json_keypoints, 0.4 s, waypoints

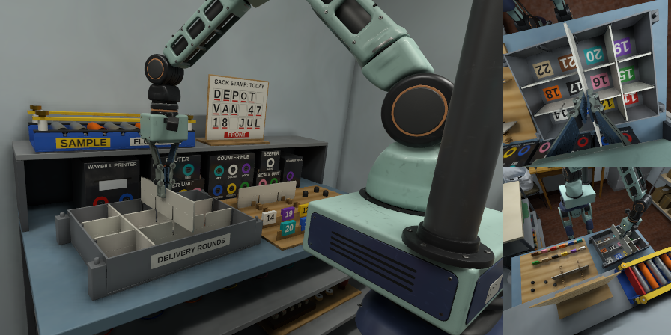R 514 207 923, -4 0 -100, -7 100 0, 3. Base. Camera -196 522 1171, 75 -62 -23, -62 -78 9
{"arm": {"points": [519.2, 207.6, 1042.6, 514.6, 195.8, 922.7, 513.1, 218.5, 922.7]}, "base": [0.0, 0.0, 0.000]}

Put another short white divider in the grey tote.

{"arm": {"points": [514.0, 207.3, 1036.1, 512.8, 196.9, 916.1, 511.5, 216.9, 916.1]}}
